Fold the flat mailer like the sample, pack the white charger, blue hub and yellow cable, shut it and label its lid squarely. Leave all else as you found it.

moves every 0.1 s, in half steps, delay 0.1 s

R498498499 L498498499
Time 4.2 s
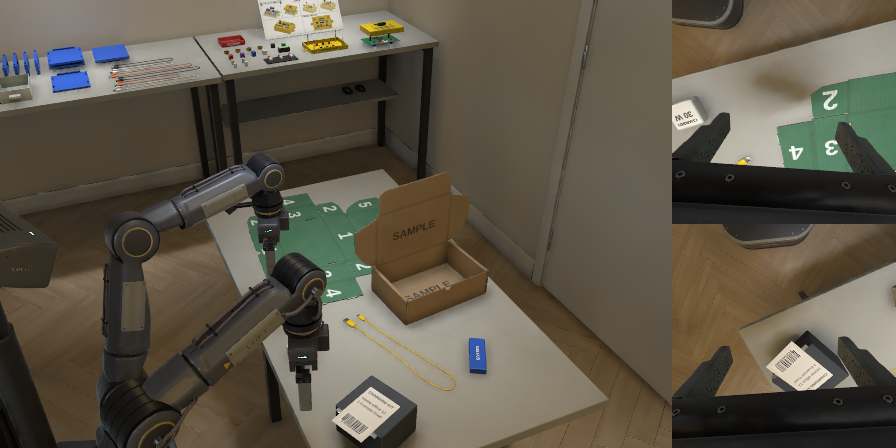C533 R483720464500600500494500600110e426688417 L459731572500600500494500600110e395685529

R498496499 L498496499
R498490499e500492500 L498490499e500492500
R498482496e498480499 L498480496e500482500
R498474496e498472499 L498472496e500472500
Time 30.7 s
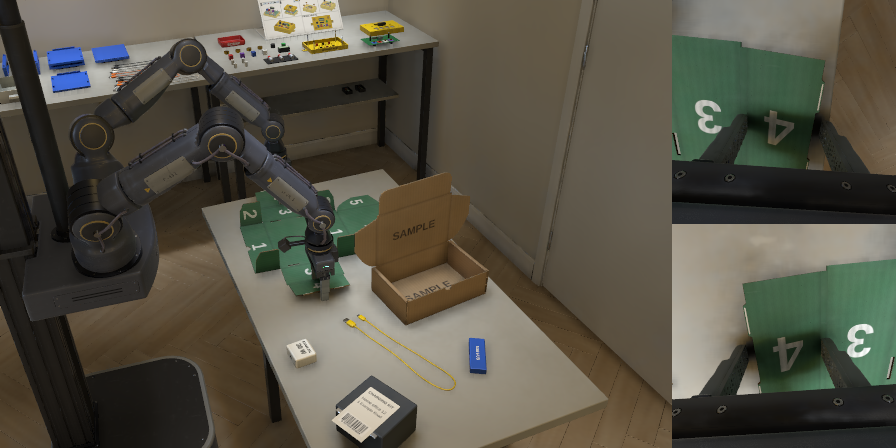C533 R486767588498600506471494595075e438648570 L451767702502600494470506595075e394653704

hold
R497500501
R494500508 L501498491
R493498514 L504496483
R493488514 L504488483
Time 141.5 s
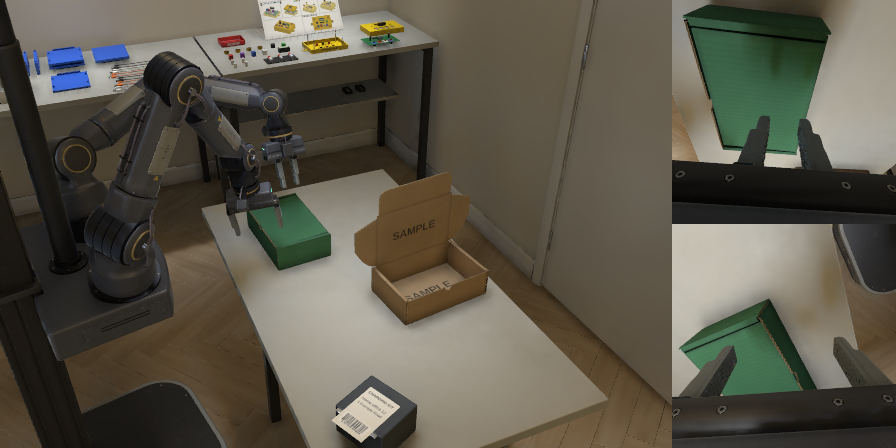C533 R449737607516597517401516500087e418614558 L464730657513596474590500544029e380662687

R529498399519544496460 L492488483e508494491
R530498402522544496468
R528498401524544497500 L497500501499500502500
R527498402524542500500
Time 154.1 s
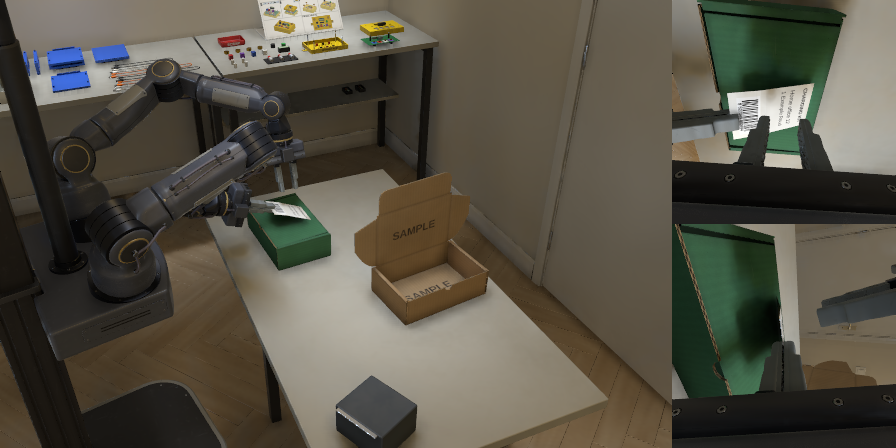C533 R453740642585537538533407515000e450665587 L465735650511597476590500543029e384664684

R492524494495500511500 L507568483
R492524497495500511500 L498558499
R495522497496500509500 L497546501
R498514499 L498532499
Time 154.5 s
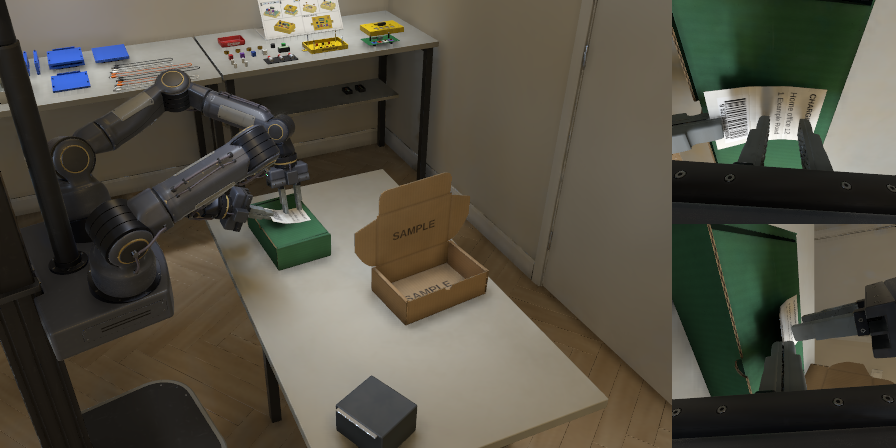C533 R452745641582545537541411518000e452667586 L466747648511597476590500543029e387670683

L498524499
L498518499
R499496497500500500512 L498522499
R499494497
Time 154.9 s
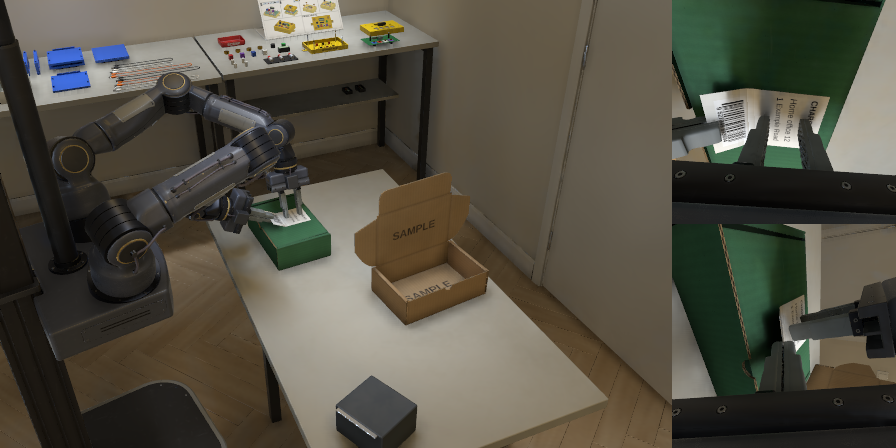C533 R452746641581546537542411519000e452667586 L466749648511596476590500543029e388671683

R498492499
R498490499
R497490498
R497492498
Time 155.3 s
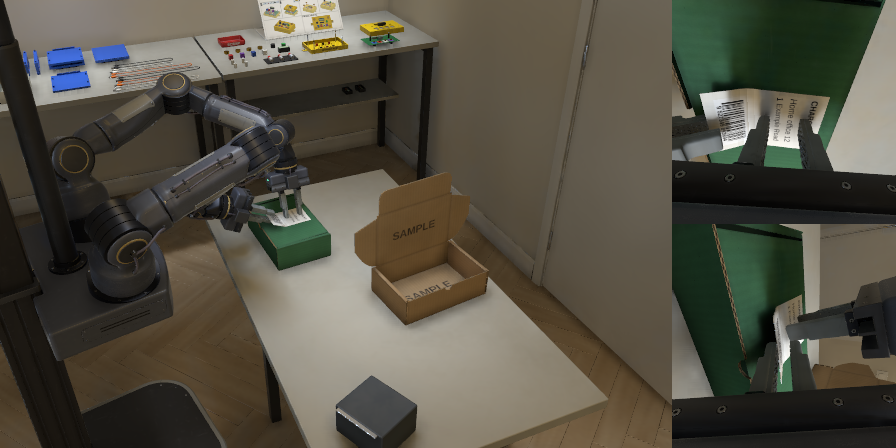C533 R452745641581546537541411519012e452666586 L466749648511596476590500543029e388671683

R497496498
R490498493
R479494488
R465488481
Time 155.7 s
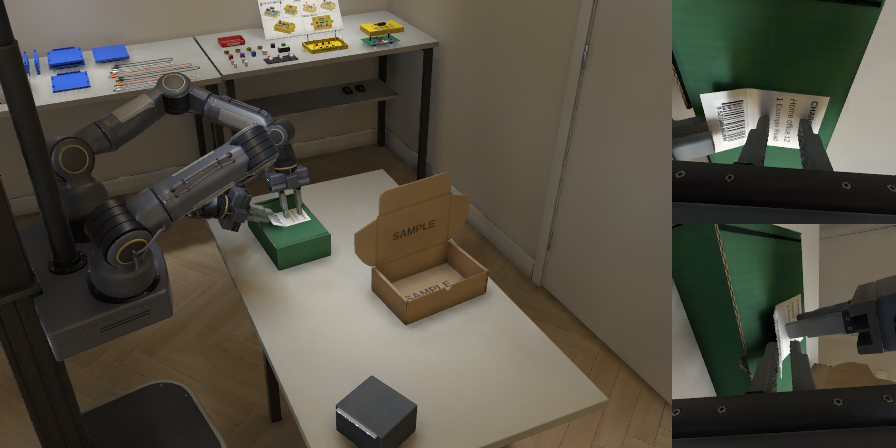C533 R450744640581546537541411519012e451666586 L466749648511597476590500543029e388671683

R453482473 L497518498
R452468453 L497504498e498506503
R457456435500500500538e477452502 L495484497e495496504
R469442421e460410492 L481468489
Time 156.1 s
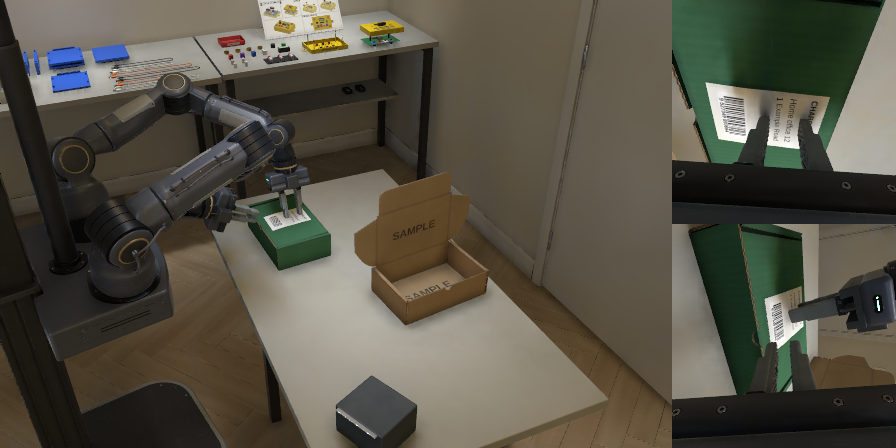C533 R440738631581546537542411519012e448661588 L466748647511597476590501543029e387671683

R480436422e451394479 L466460482
R491456448e467428478 L457480478
R497484479500502500500 L460502480
R502500497 L476522489
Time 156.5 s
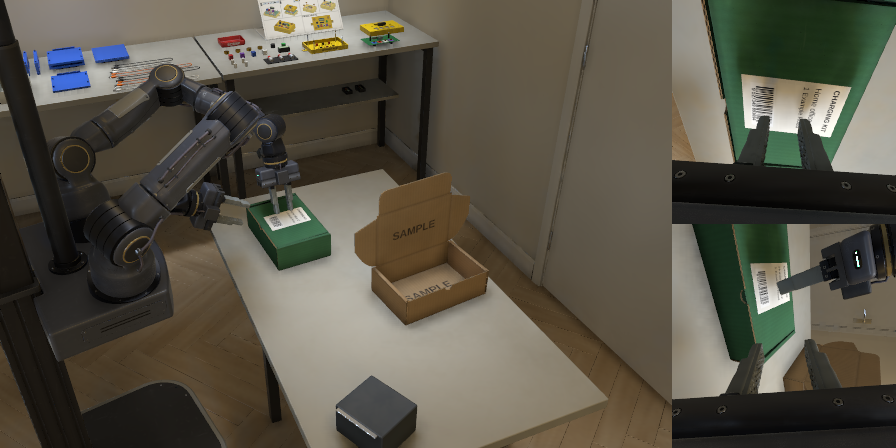C533 R437729620581546537541411519050e441646585 L458744644511597477590500543029e382665686

L491532496
L497530498
L498522499
L500516500
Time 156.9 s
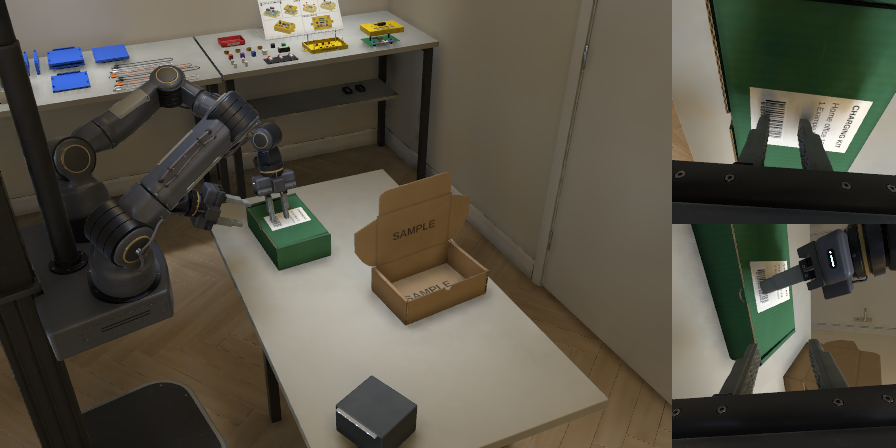C533 R438729620581546537542411519050e442646585 L457749643511597476590500543028e383667686

L500518500
L500520500
L498516499
L498500499
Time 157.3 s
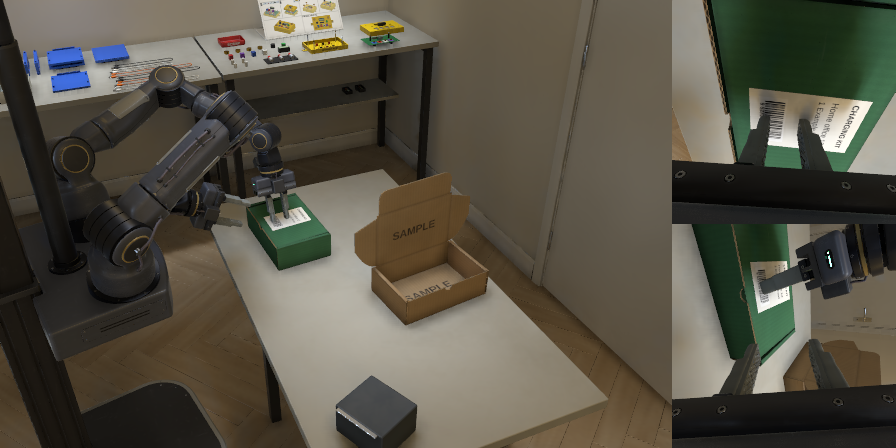C533 R438729620581545537541411519050e442646585 L457749643512596477590499543028e383667686

L496476502501500503531
L488442521
L477416538e459464518
L472408549
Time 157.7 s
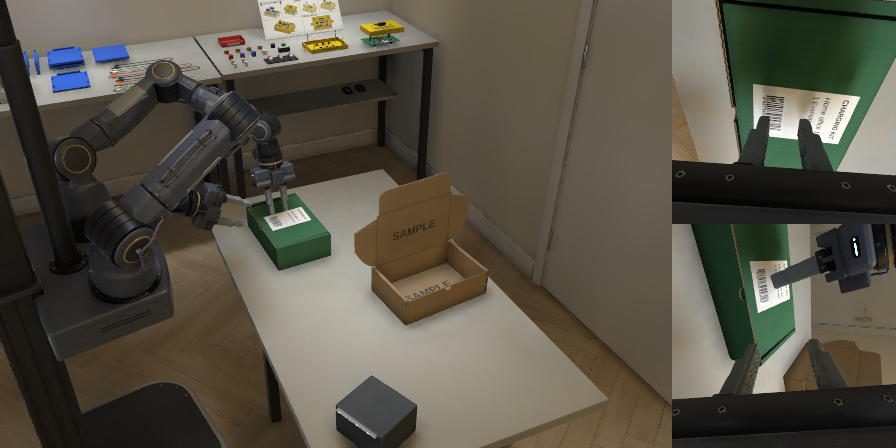C533 R438729620581546537542411519050e442646585 L455739648511597477590500543030e378662688

L473414547
L483444529
hold
hold
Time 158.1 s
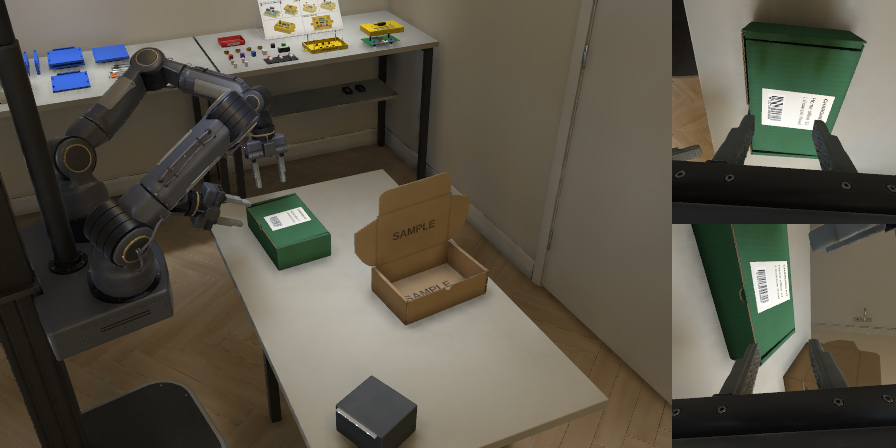C533 R438729620581546537541411519050e441646585 L452727655511597477590500543059e371656690

hold
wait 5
L501500498
hold
hold
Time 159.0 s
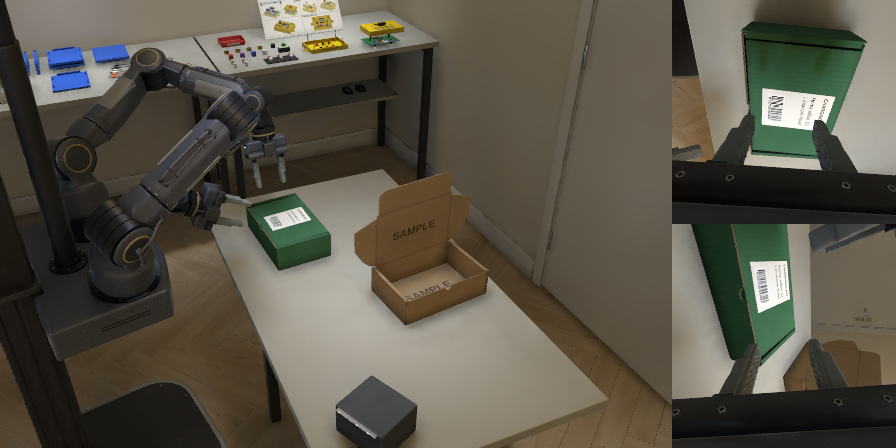C533 R438729620581546537542411519050e442646585 L452728655511597477590500543059e372656690

hold
hold
hold
hold
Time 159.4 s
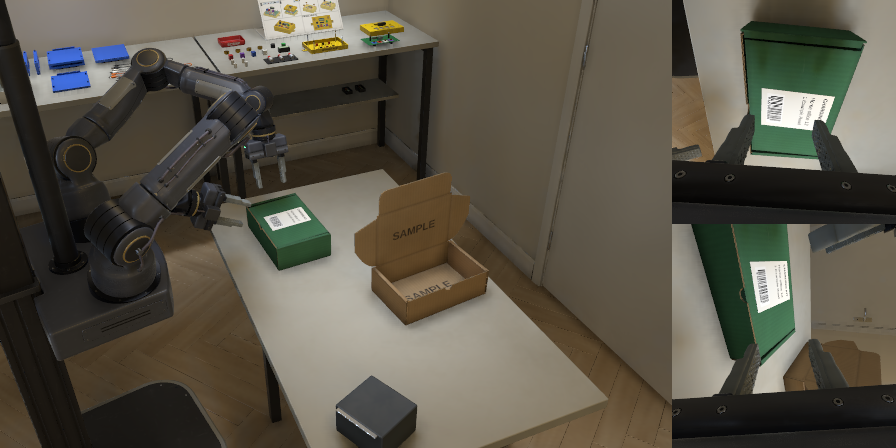C533 R438729620581546537542411519050e442646585 L452728655511597477590500543059e372656690

hold
hold
hold
hold
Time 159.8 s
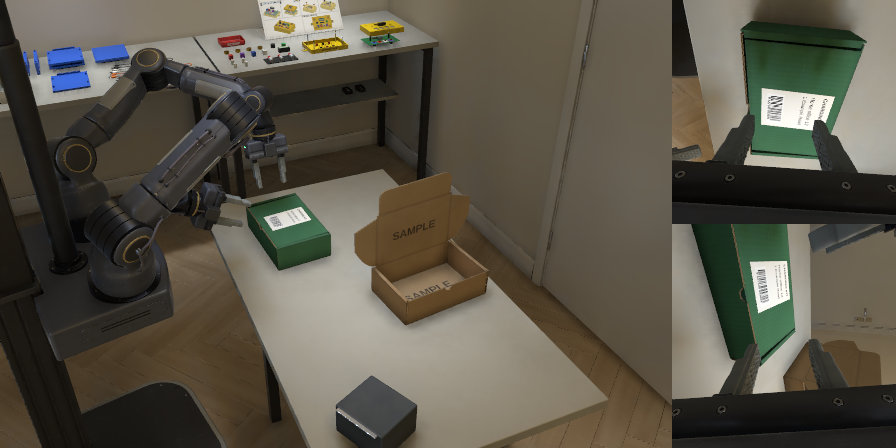C533 R438729620581546537542411519050e442646585 L452728655511597477590500543059e372656690

done
